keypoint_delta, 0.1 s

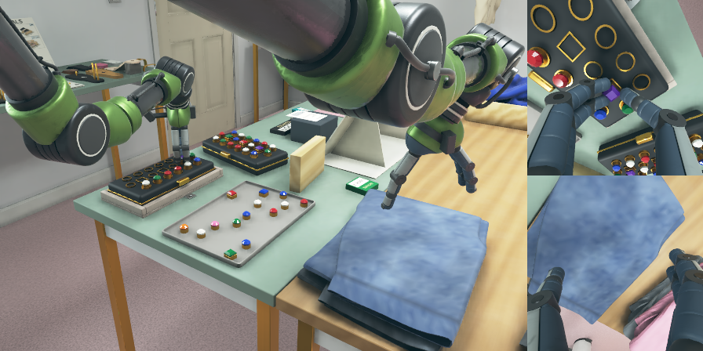R 281 343 670, 12 98 15, 97 -15 20, 126, tips 0 -75 146, 12 74 147, -12 74 147. L -217 438 1071, 0 100 0, -14 0 99, 11, tips 0 15 145, 12 -14 146, -12 -14 146. Camera 503, 0 42 91, 100 1 0

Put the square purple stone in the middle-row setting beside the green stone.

R500500500 L500502500499501503500501494t500502500i500498500m500498500
